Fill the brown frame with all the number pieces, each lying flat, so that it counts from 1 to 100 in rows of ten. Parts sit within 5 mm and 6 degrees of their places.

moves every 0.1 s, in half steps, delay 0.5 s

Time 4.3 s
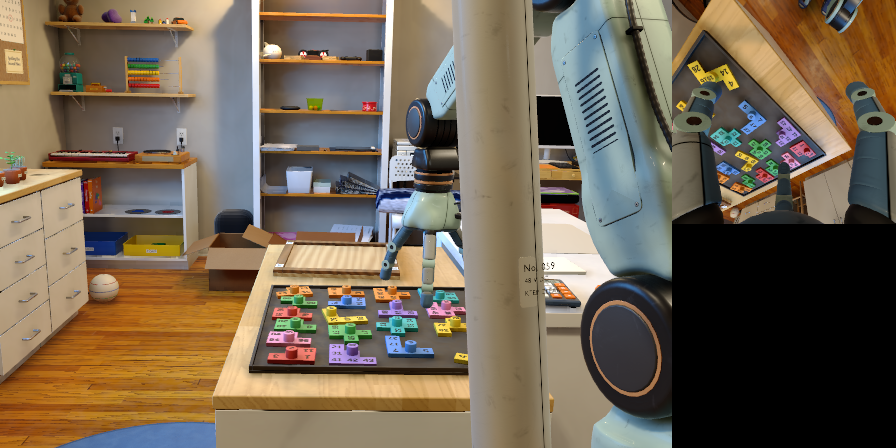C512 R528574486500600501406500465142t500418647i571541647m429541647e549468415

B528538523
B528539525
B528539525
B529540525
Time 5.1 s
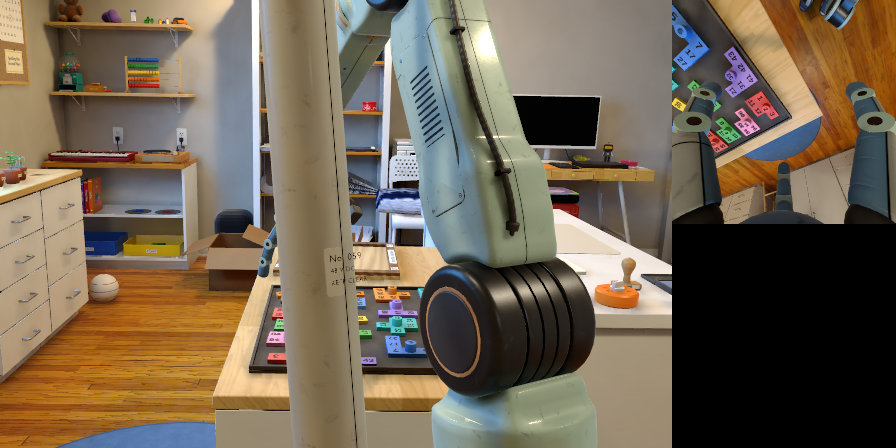C512 R476574489500600501412500452142t500418647i571541647m429541647e506468421

B528539525
B528538524
B528537523
B526536522
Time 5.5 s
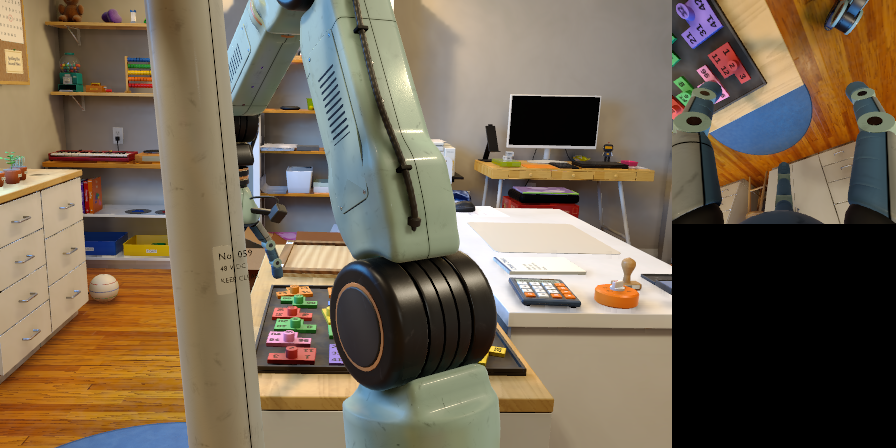C512 R447574487500600501416500446142t500418647i571541647m429541647e482468422

B525535522
B524533521
B523531520
B521529518
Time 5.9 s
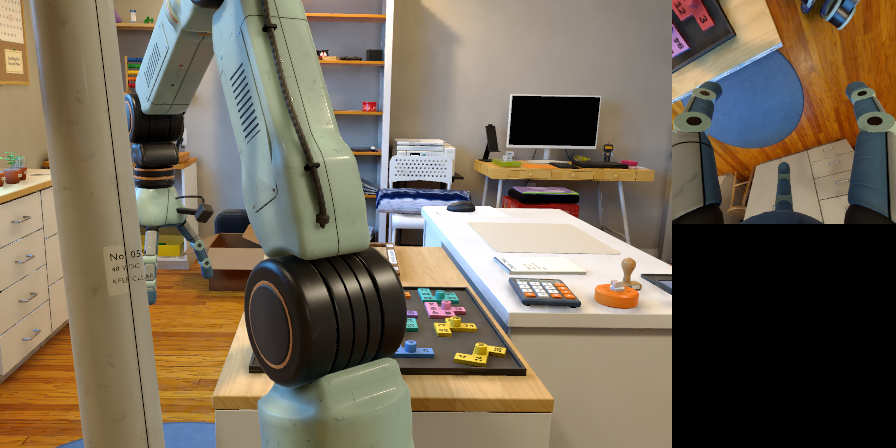C512 R420574484500600501420500440142t500418647i571541647m429541647e460468422

B520527517
B518524515
B517522514
B515520513
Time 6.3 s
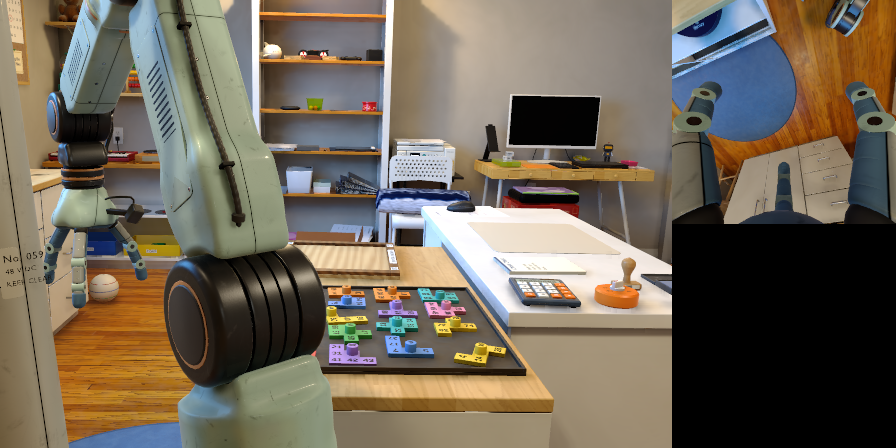C512 R396574479500600501424500434142t500418647i571541647m429541647e440468419

B512517511
B511515509
B509512507
B507508505
